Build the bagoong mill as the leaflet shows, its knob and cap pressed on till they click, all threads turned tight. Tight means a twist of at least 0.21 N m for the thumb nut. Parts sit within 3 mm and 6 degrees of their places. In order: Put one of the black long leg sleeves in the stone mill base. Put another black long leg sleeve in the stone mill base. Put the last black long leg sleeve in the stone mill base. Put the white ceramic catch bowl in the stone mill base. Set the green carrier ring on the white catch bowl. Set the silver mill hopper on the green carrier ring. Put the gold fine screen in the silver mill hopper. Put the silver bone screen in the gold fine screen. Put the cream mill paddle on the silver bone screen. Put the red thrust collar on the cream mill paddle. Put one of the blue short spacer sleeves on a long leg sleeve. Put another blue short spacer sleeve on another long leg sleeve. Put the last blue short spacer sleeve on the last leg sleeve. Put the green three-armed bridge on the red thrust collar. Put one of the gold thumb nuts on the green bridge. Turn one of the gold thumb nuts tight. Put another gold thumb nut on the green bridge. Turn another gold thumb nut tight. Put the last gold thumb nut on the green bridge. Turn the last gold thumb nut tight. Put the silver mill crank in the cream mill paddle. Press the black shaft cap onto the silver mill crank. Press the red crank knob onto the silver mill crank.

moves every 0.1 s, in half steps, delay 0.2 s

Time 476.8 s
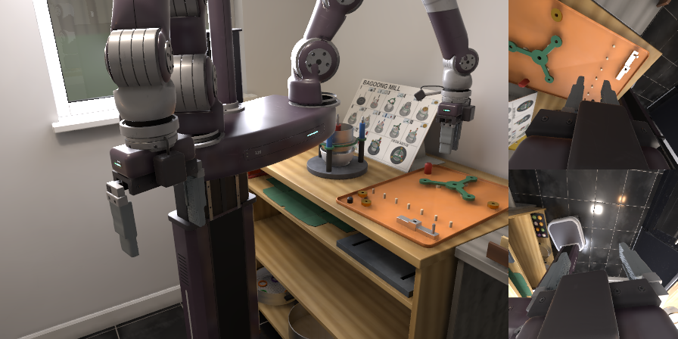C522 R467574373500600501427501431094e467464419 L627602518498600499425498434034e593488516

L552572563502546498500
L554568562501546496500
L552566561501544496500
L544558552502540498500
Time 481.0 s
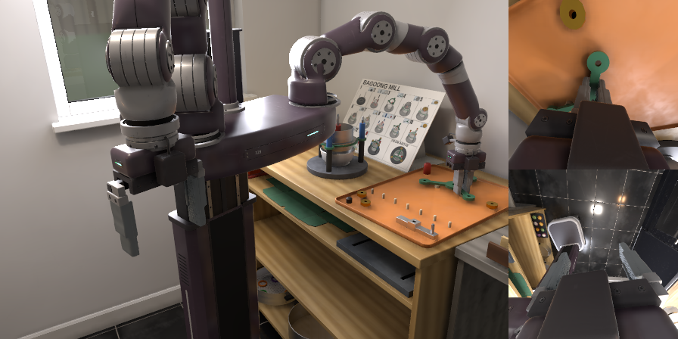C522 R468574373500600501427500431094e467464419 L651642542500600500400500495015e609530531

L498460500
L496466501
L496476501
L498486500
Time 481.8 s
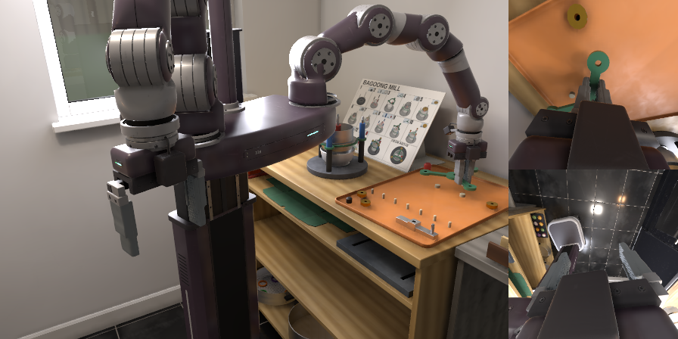C522 R468574373500600501427500431094e467464419 L651634542500600500400500496015e608523530

L498472500
L495446503502498500500
L477428519502490500500
L458422535500478500500
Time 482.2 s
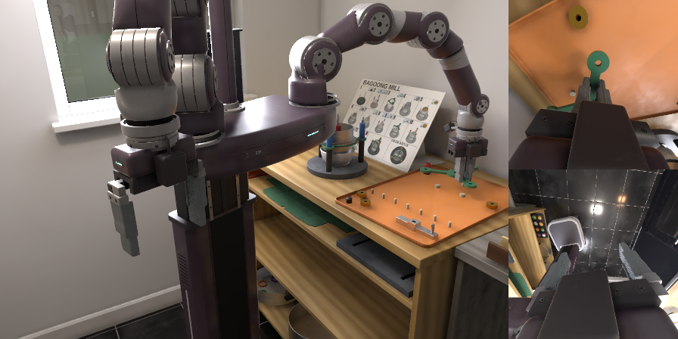C522 R468574373500600501427500431094e467464419 L651628543500600500400500495015e607518530

L442428553498468502500
L430442564498460502500
L425450571500456502500
L423452571500458502500
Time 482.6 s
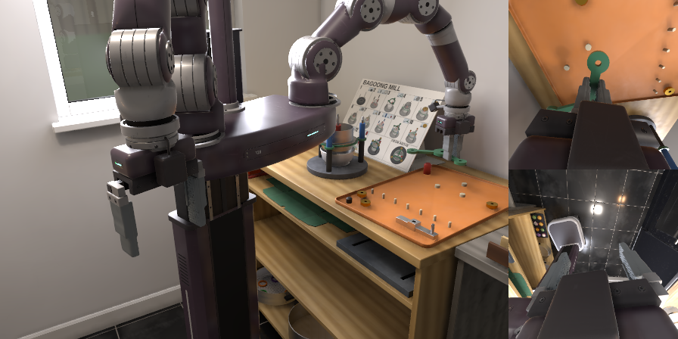C522 R468574373500600501427500431094e467464419 L639614553501600500404500472015e599502537

L423450571500458502500
L423450570500456502500
L423450570500456502500
L423452571500456502500
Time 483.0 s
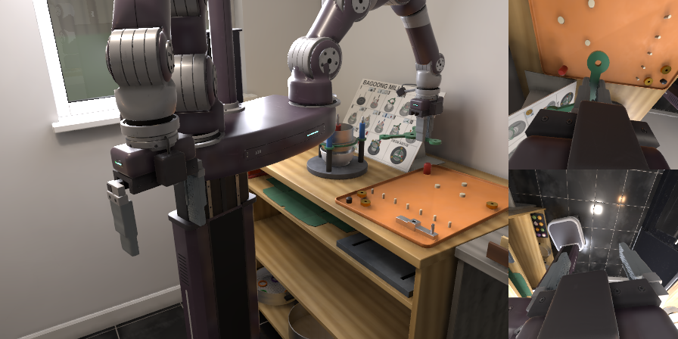C522 R468574373500600501427500431094e467464419 L623603569501600499418500442015e587492545

L423452571500456502500
L423450571502456502500
L425450569500458502500
L425452569500458502500
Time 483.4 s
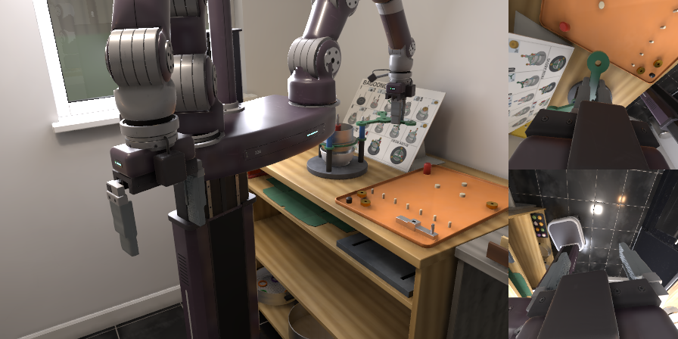C522 R467574373500600501427500431094e467464419 L605592586501600499445500416015e575484551

L423450571500456502500
L423452571500456502500
L425462571500454502500
L430478564500454502500
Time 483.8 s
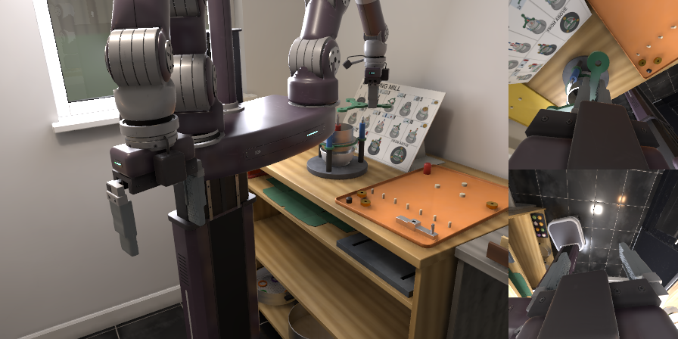C522 R467574373500600501427500431094e467464419 L590583600501600499471499404015e563480556

L449512548502462502500
L470544525502472502500
L488544511500482502500
L498530502
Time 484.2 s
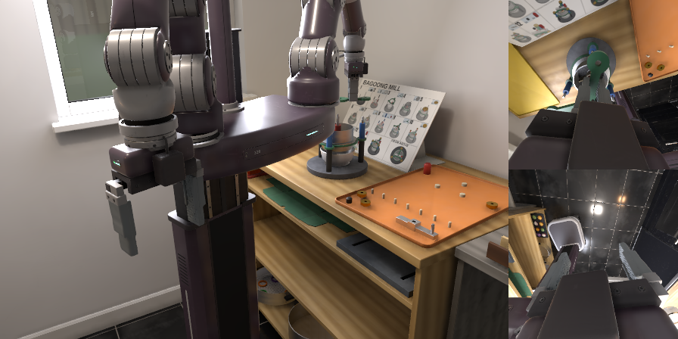C522 R467574374500600501427500431094e467464419 L579585610500600499500499400015e558483563

L500514498502498500500
L499502496502498500500
hold
hold
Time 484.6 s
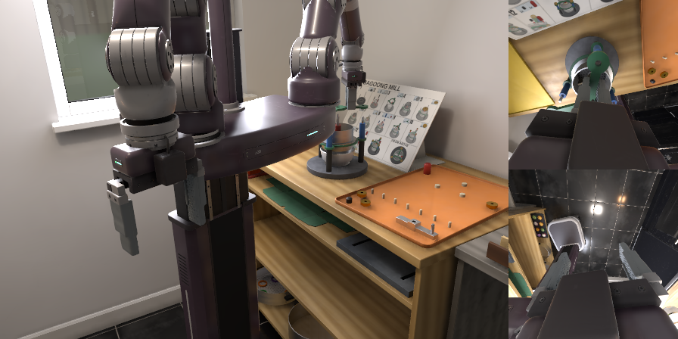C522 R467574374500600501427500431094e467464419 L579589611500600500504500400015e559485564

hold
hold
hold
L502498498
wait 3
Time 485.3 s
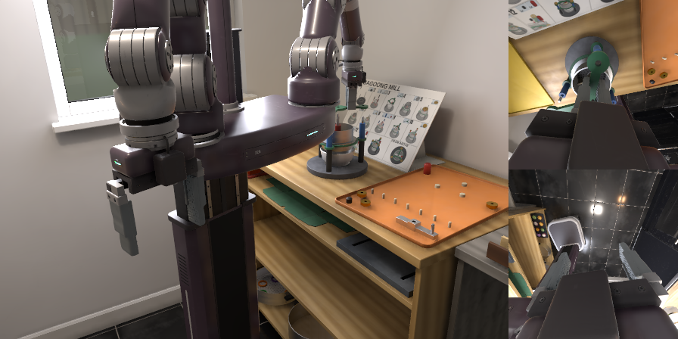C522 R467574374500600501427500431094e467464419 L579589611500600500504500400015e559485564

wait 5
L499510496
L499522494
L499524494
L499522496
L500516498
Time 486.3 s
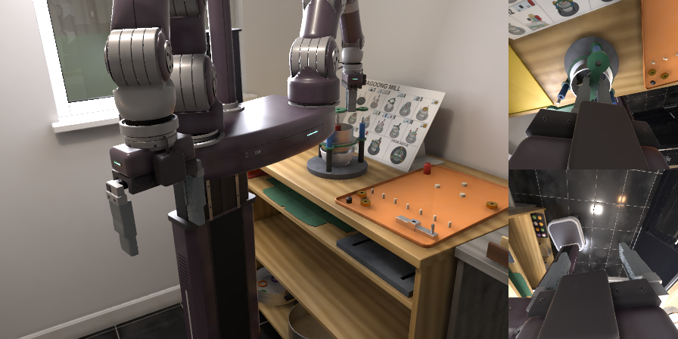C522 R467574373500600501427500431094e467464419 L579594610500600499504499400015e560487566

L498510498
hold
hold
hold
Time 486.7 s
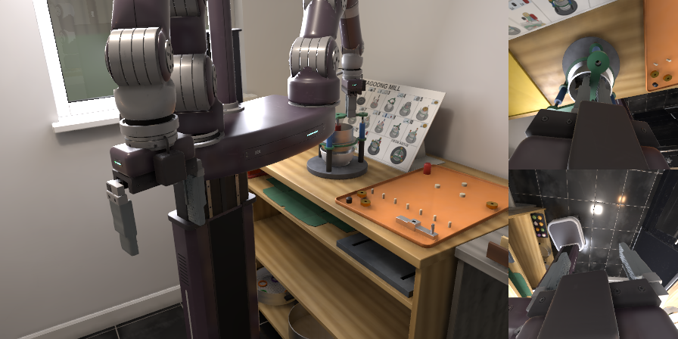C522 R467574374500600501427500431094e467464419 L579597610500600499504499400015e560489567

hold
L500502498
L500504498
L500504498
L500504498
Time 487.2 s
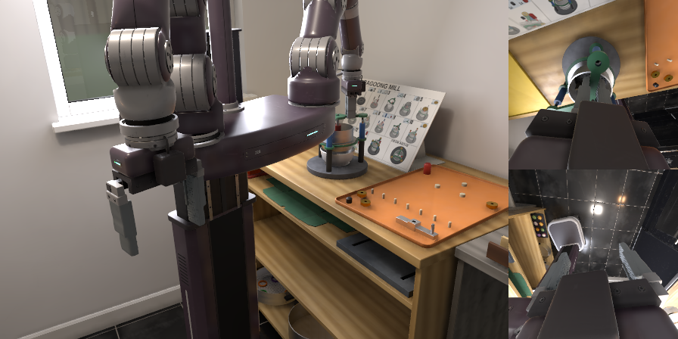C522 R467574373500600501427500431094e467464419 L579597610500600500504500400015e560489567

L500502498
hold
hold
hold
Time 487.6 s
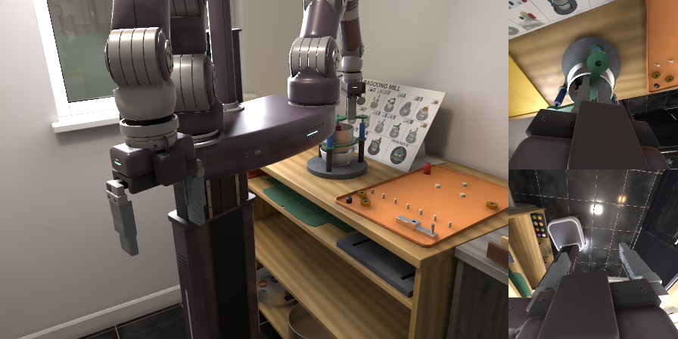C522 R467574374500600501427500431094e467464419 L579598610500600500504500400015e561490567

hold
L500506498
L500516498
L500516498
L500512498
hold
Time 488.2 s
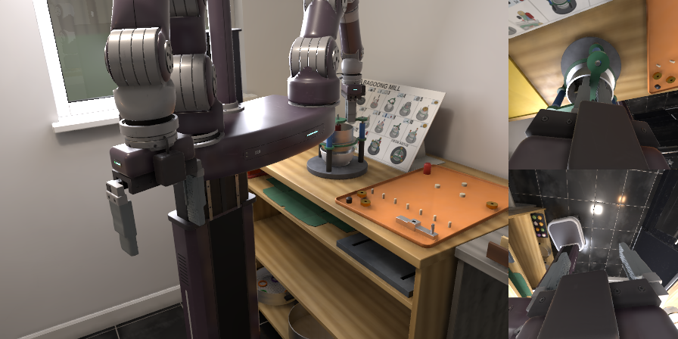C522 R467574374500600501427500431094e467464419 L579601610500600499504499400015e561492568

L500506498
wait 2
L502504498
L503502497
L504502499
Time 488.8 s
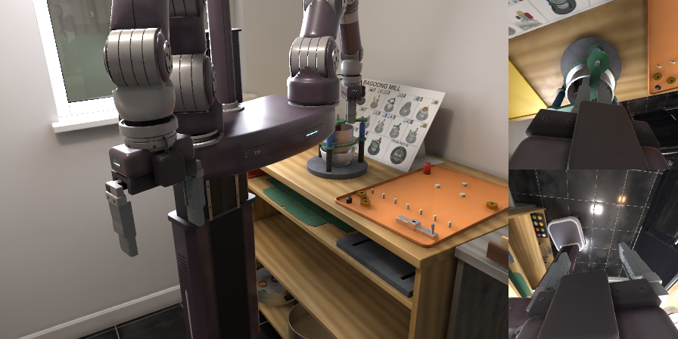C522 R467574373500600501427500431094e467464419 L579601610501600499504499400015e561492568

L502502502
L498502502500502502500
L496502501
L496500499500500500500
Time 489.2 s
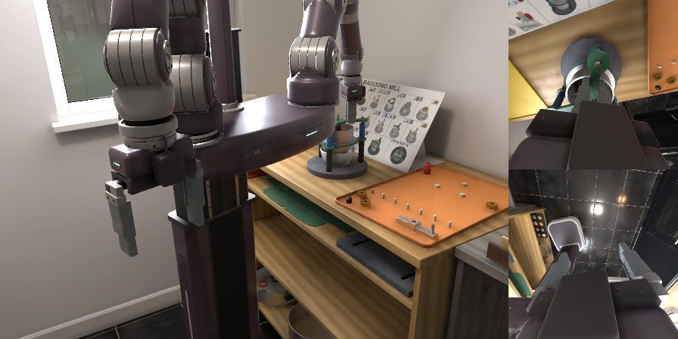C522 R467574373500600501427500431094e467464419 L579601610500600499503499400015e561493569

L495500495
L497500495500498500500
L498500492500498500500
L503500493
